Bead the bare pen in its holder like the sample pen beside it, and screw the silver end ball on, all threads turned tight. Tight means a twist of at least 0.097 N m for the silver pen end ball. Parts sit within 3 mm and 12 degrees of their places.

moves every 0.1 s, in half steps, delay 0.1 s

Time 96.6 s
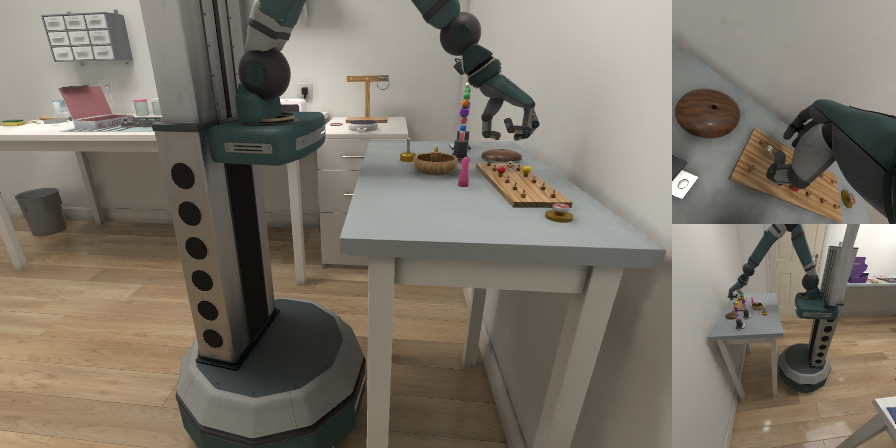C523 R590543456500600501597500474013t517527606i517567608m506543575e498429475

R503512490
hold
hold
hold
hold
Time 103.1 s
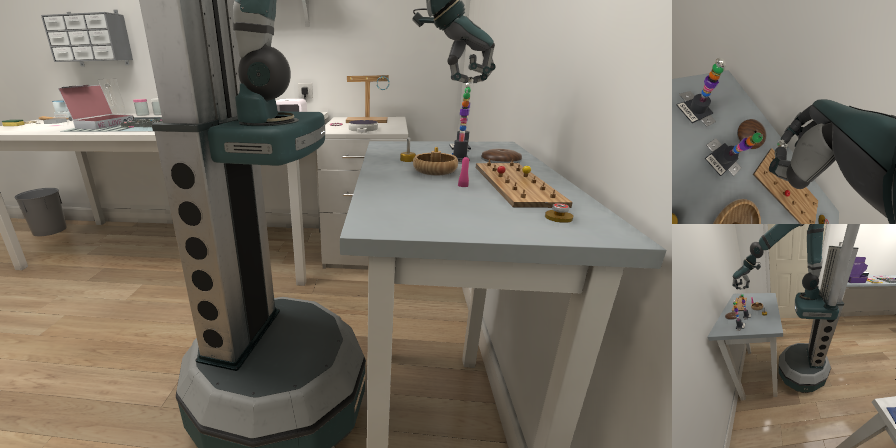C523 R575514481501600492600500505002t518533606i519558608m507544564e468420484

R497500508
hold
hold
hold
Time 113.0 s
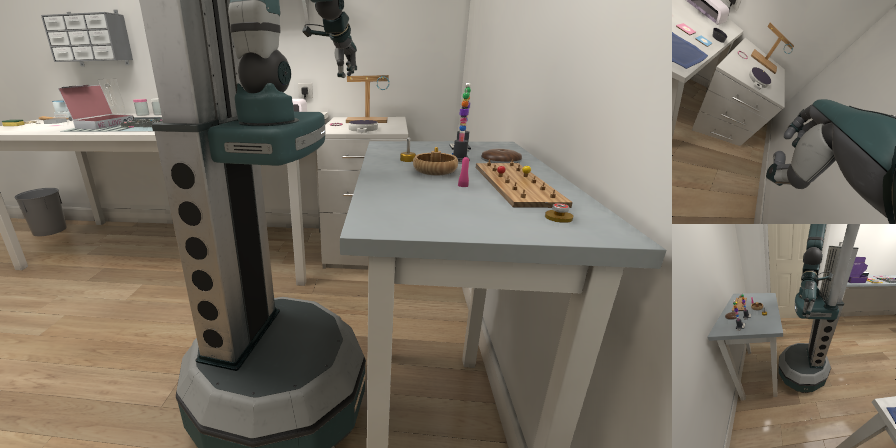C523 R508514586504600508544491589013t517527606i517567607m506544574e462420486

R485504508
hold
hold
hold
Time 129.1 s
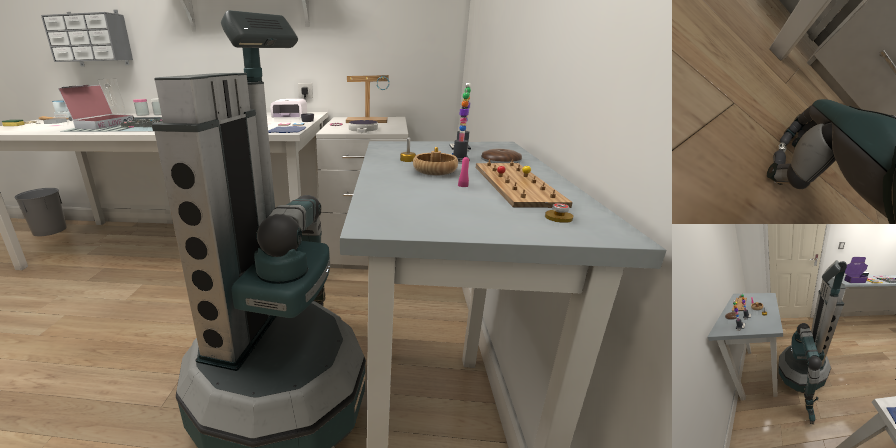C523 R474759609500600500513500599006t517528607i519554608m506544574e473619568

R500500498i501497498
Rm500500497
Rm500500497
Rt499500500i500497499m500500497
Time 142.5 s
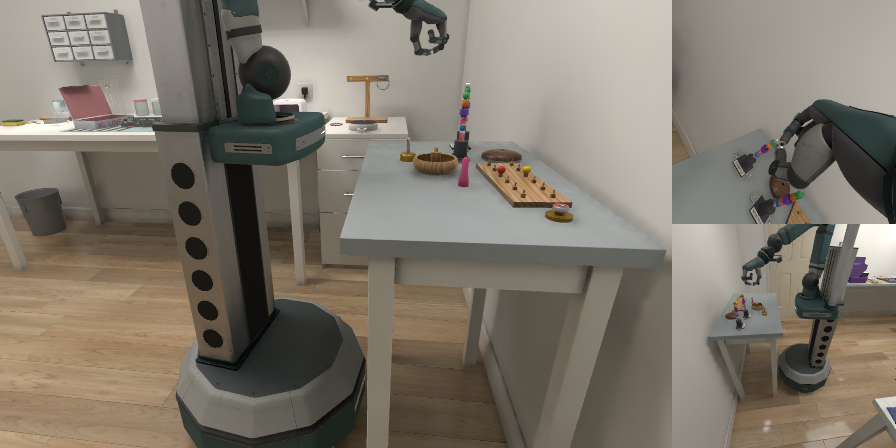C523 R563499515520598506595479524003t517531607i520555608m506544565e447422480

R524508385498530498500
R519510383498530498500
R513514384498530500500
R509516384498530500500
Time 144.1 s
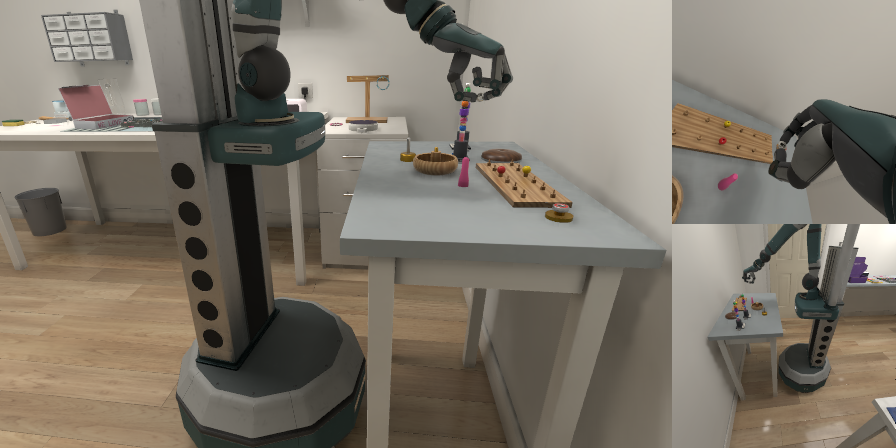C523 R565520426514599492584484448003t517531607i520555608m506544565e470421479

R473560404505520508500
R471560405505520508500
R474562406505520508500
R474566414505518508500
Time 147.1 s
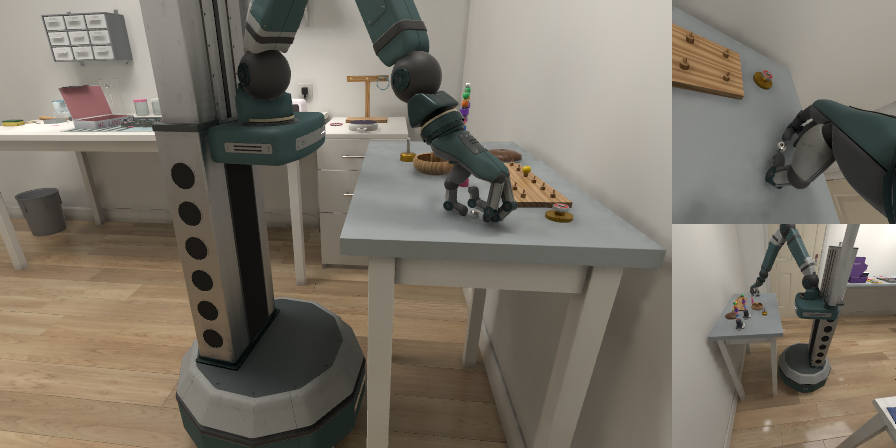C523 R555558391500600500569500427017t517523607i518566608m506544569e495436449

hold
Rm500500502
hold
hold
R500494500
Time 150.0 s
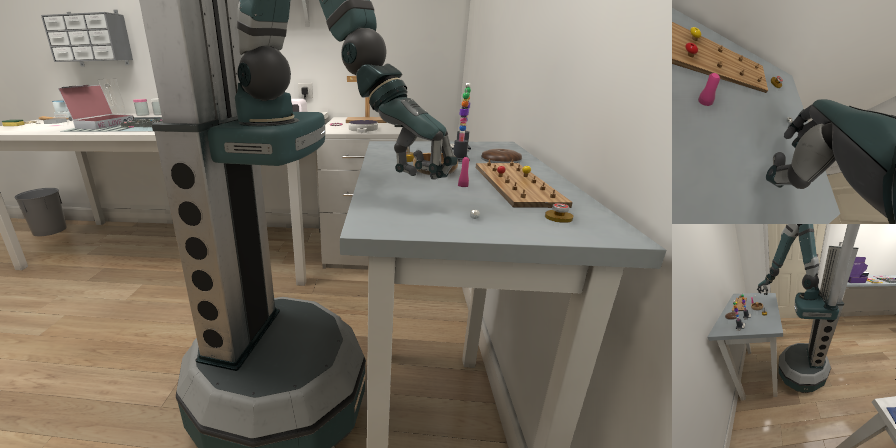C523 R538548413503600497570496429015t517525606i517569608m506544574e478424468

R500500500500500500500
Rt501500500
Rt513507503i500507503m500500505
Rt536523500i500531510m498511532
Rt546542490i502555502m497554551
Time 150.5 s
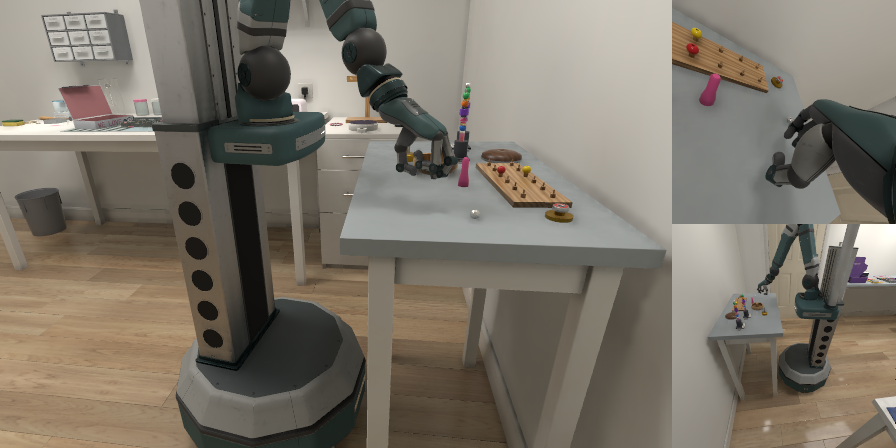C523 R538548413503600498570496429015t520527607i517570609m506544575e478424468

Rt536555475i507562487m498597529
Rt509557467i508543480m500597494
Rt492541472i508520485
Rt487522485i505507493
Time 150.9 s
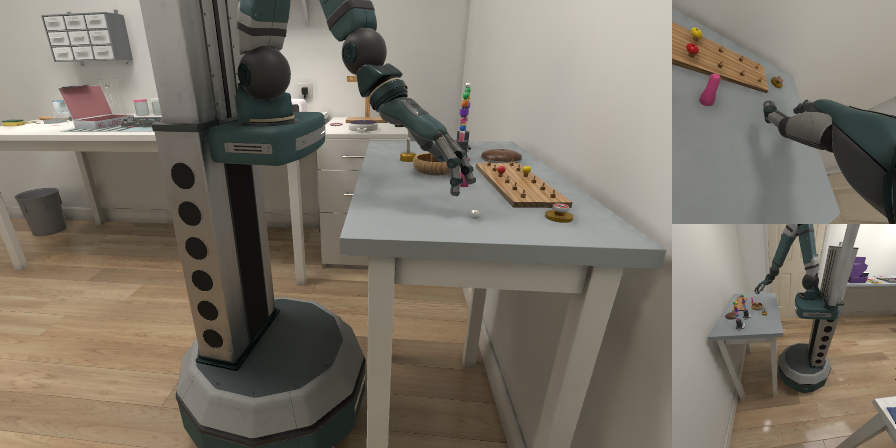C523 R538548413503600498570496429037t571582587i522637604m503632619e478424468

Rt492507496m500506494
R500502500t495502501
R500510500
R500520498
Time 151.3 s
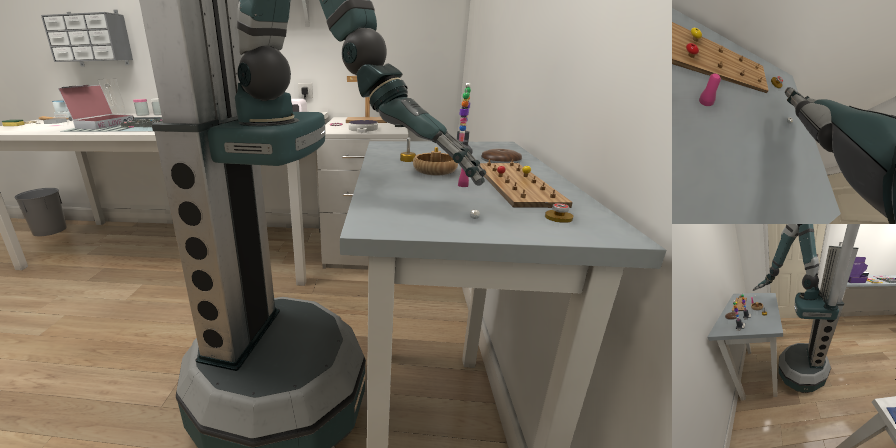C523 R538548413503600498570496429029t558604573i527644597m504653602e478424468

R500532496
R498540496t501500500
R498536498
R500526498t499500500
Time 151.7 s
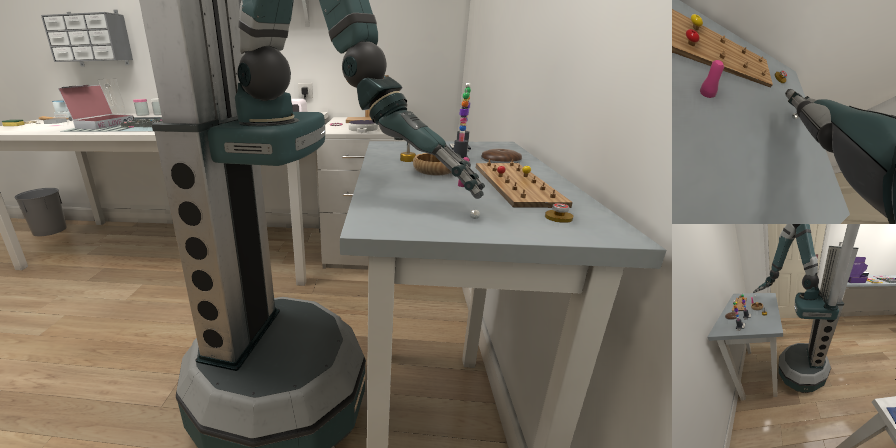C523 R538554413502600497570497429030t556604574i527644597m504653602e483426463

R500514498t497501500
R500508498t496501500
Rt496501500
Rt501500500
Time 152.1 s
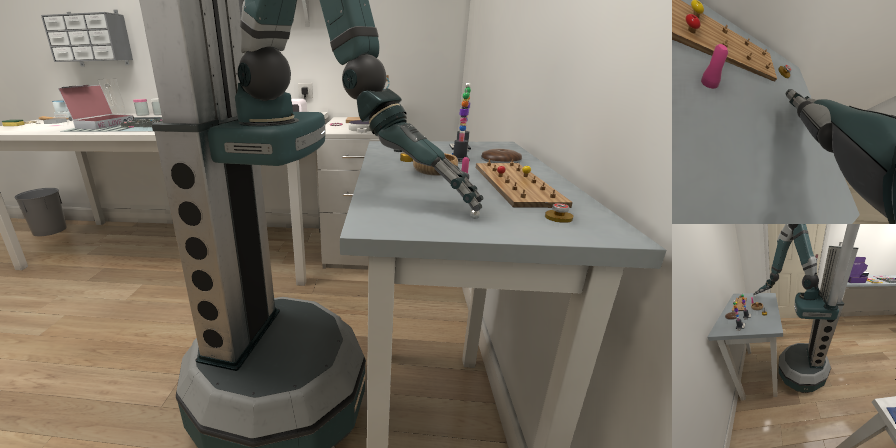C523 R538558412502600497570496429029t555604574i527644597m504654602e486428460

hold
hold
R500500502
R500500504m501499501
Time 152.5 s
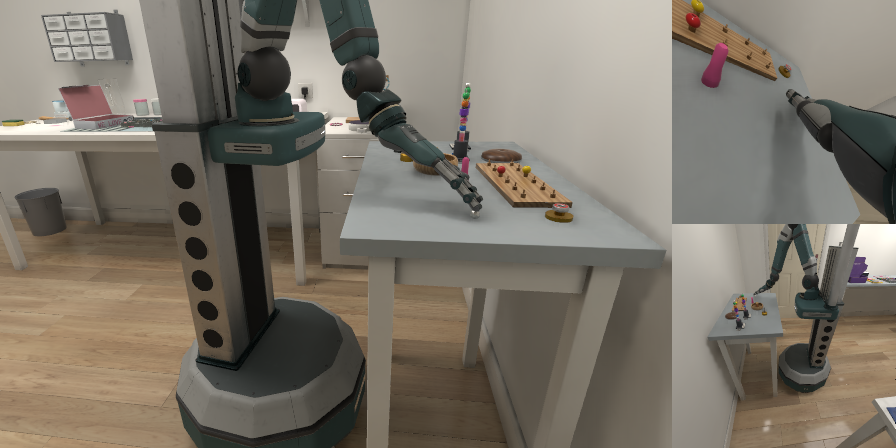C523 R538558412502600497570496429029t556604574i527644597m504654601e486428460

R502500504
R502500504
R503500506
R503500508500498500500
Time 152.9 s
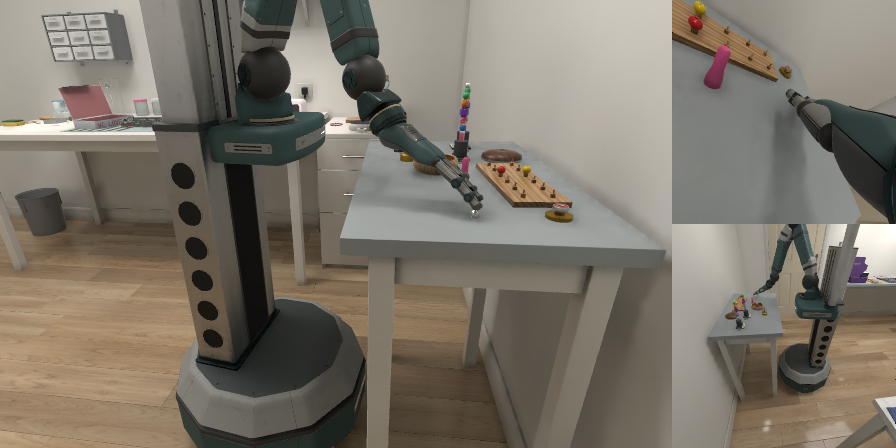C523 R538558413503600497570496429029t556604574i527644597m505654601e486428460

R503502508
R503502506500498502500
R503500506m499499502
R503500506500498500500m499498502
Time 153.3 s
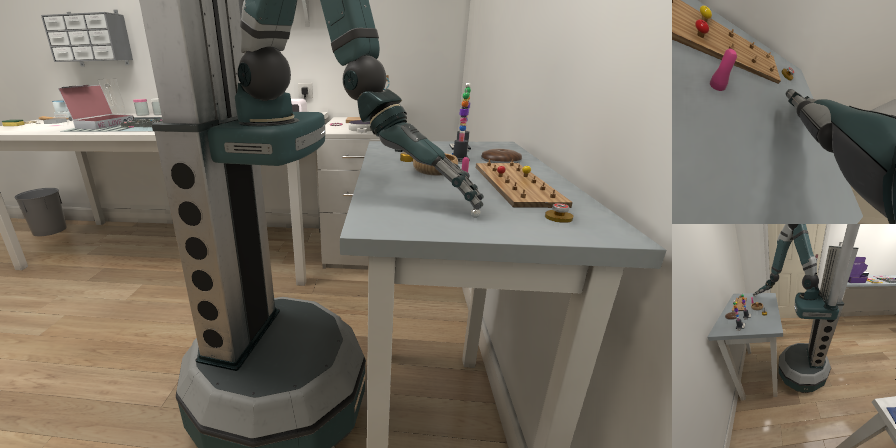C523 R539558414503600497571496430029t556604574i527644597m505654601e486428460

hold
R502500504m499500500
Rm499499501
Rm500499501
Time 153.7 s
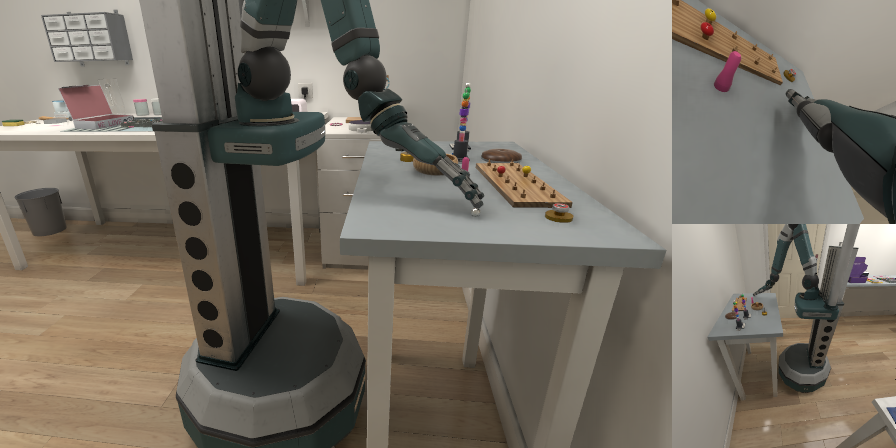C523 R539558415503600497572496431029t556604574i527644597m504653602e486427461

Rm500499500
hold
hold
R500498500
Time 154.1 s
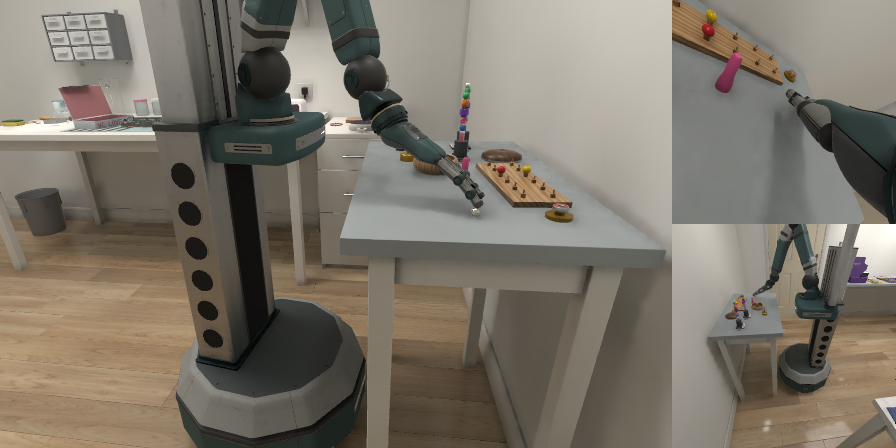C523 R539558415503600497572496431029t556604574i527644597m504653602e486427461

R500494498m500501500
R498488496
R495482492500502500500
R495482490500504500500
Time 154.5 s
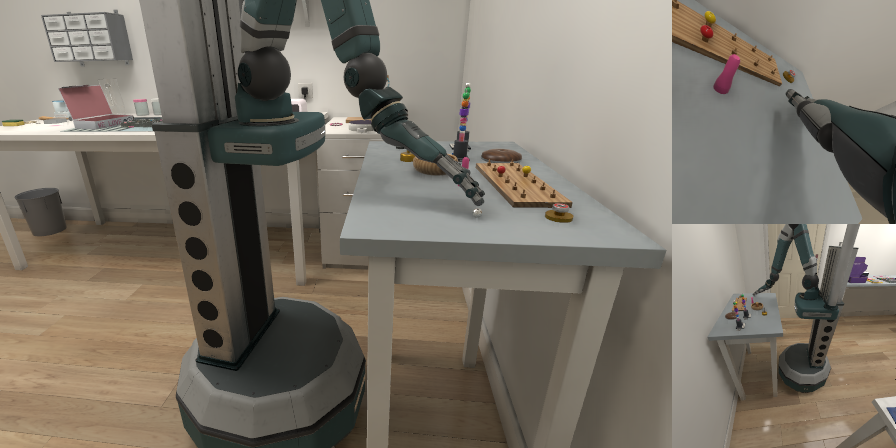C523 R539557415503600497572496431029t556604574i527644597m504654601e485427462

R495484489500504500500
R495492490
hold
hold
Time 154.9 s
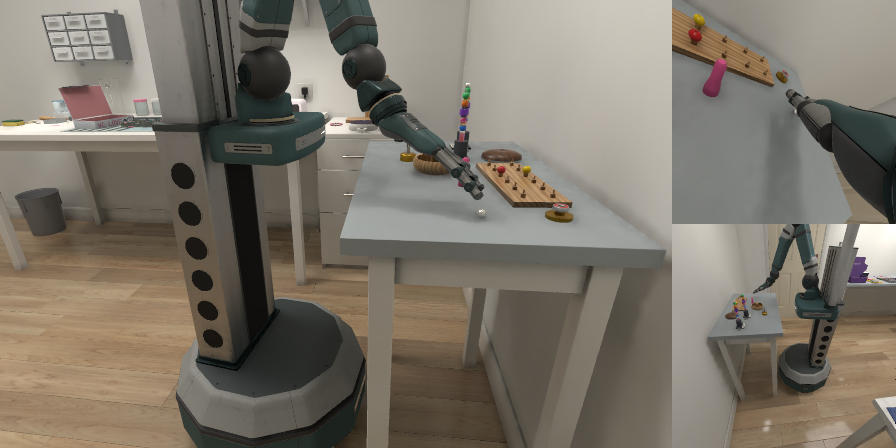C523 R538554413503600497570496429029t556604574i527644597m504654602e483426463

hold
hold
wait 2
R498484502
R496470502
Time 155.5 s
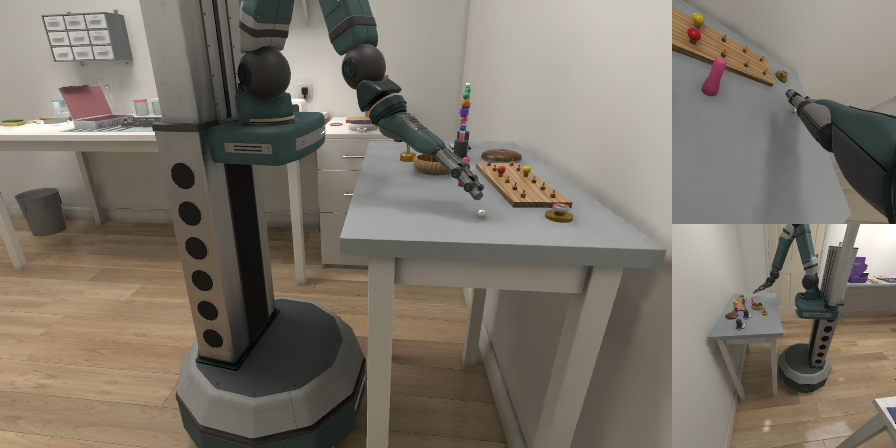C523 R538554413503600497570496429029t556604574i527644597m504654602e483426463

R494468503
R496474502
R498486500
hold
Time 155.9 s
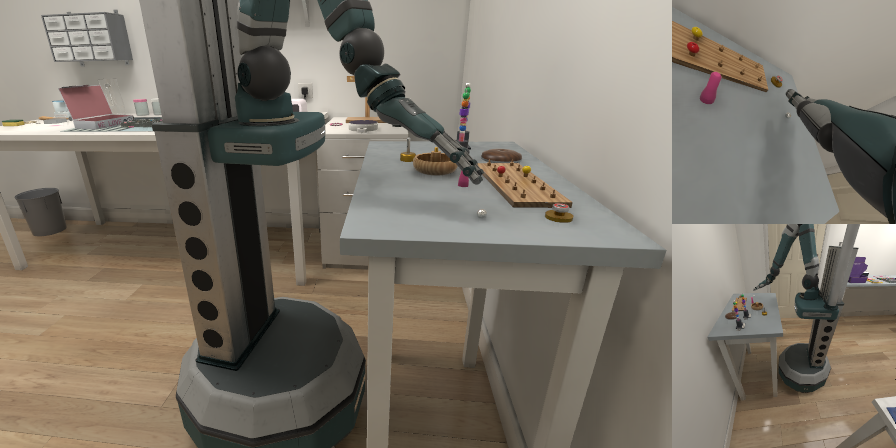C523 R537547413503600497570496429029t556604574i527644597m504654602e478423468

hold
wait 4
R504512498
R510528495
R513542493
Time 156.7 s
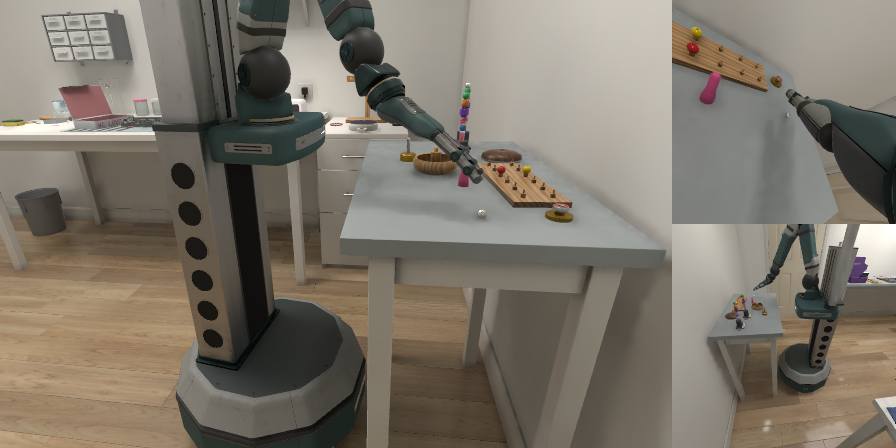C523 R537548413503600497570496429029t556604574i527644597m504654602e478424468

R513544493
R510534495
R504522500500500500500
R500512500
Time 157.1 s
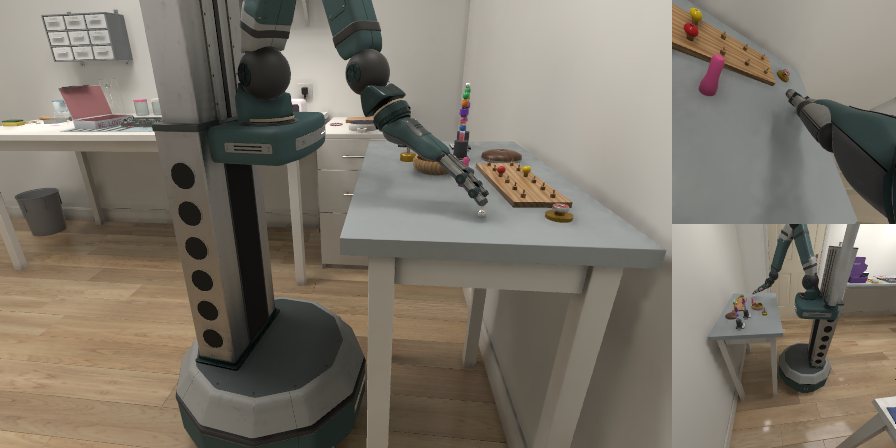C523 R540556412503600497571496429029t556604574i527644597m504654602e486427460

R500506500
hold
hold
hold
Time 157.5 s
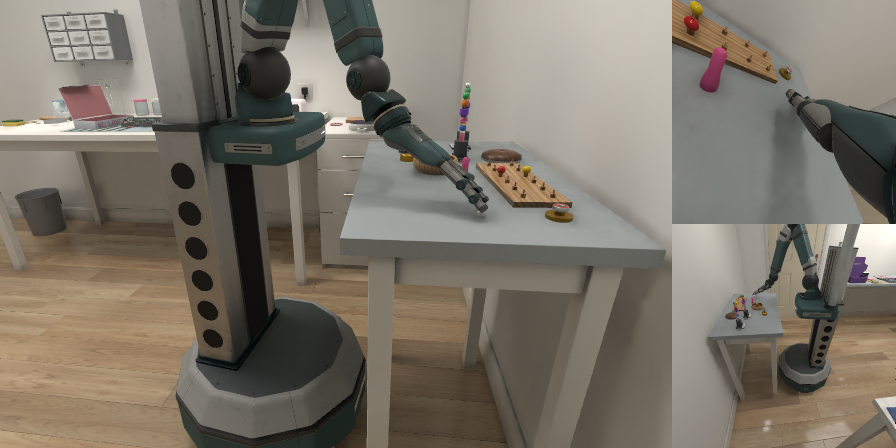C523 R540558412503600498571496429029t556604574i527644597m504654602e487428459

hold
R500500502
hold
R502500504500498500500
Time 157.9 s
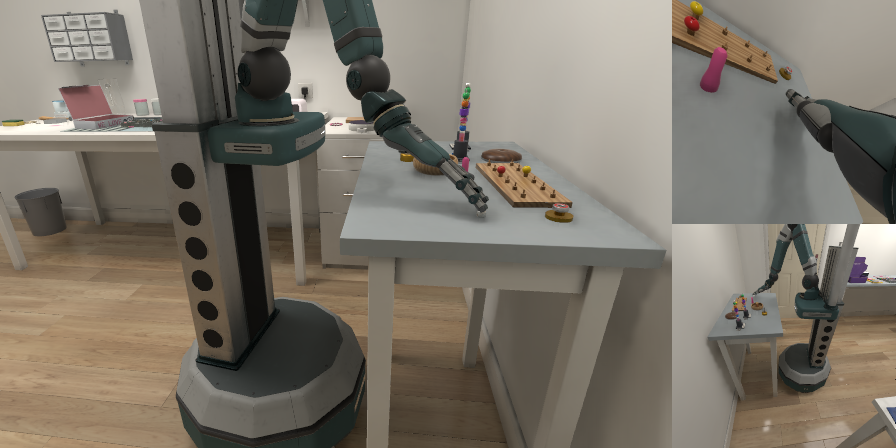C523 R540558412503600498571496429029t556604574i527644597m504654602e487428459

R504500504
R504500504
R504502504500498500500
R505502506m501500500
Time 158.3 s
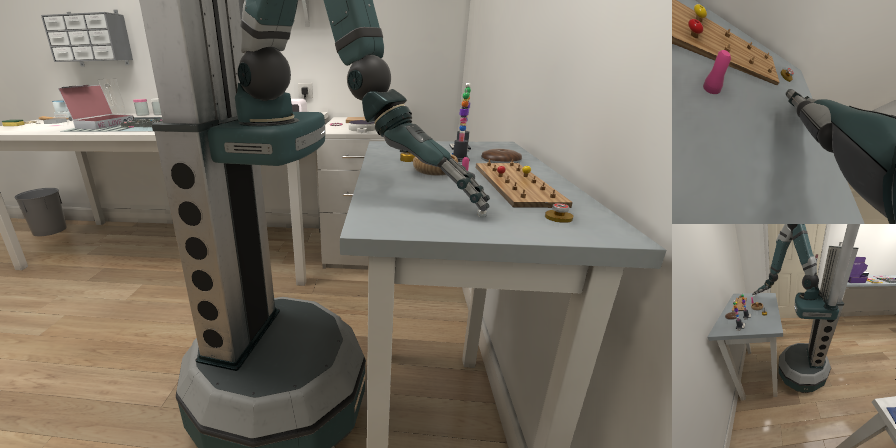C523 R540558413503600498571496430029t556604574i527644597m504654601e487428459

R505500506
R503500506500498500500
R505500506
R505500506500498502500
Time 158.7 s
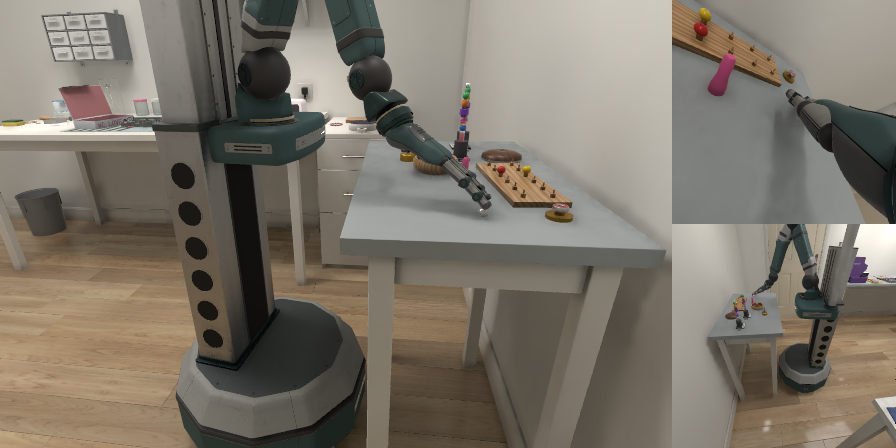C523 R541558414503600497572496431030t556604574i527644597m505655601e487428460

R505500506
R505500508500498500500
R505500506
R505500506m499498501
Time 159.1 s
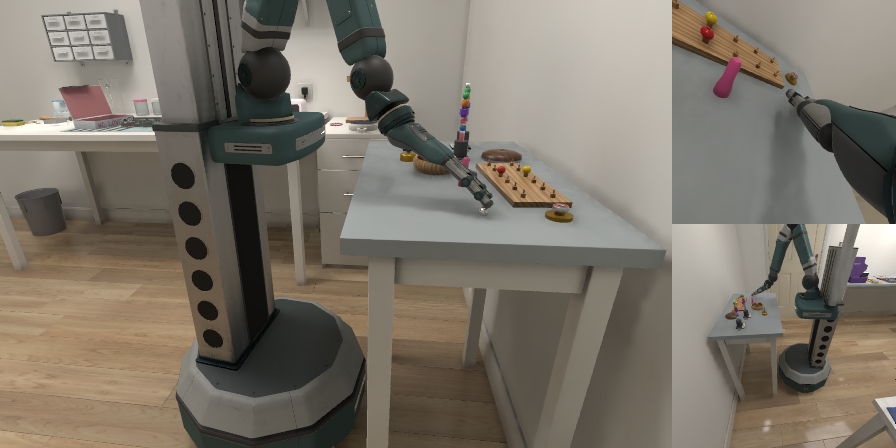C523 R542558415503600497573496432030t556604574i527644597m505655601e488428460

R504500504500498500500m499499501
R502500504
R502500502
hold
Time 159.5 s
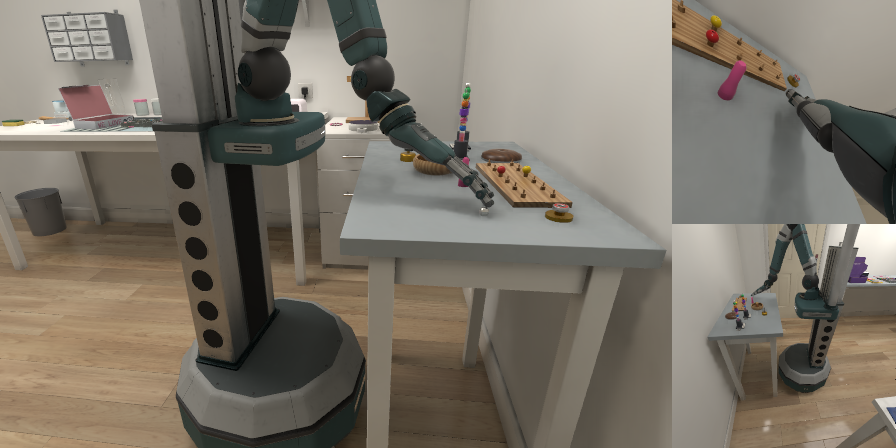C523 R543558416503600497574496433029t556604574i527644597m504653602e488428460

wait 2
R500498502
R500494502
R498488500
R496482498
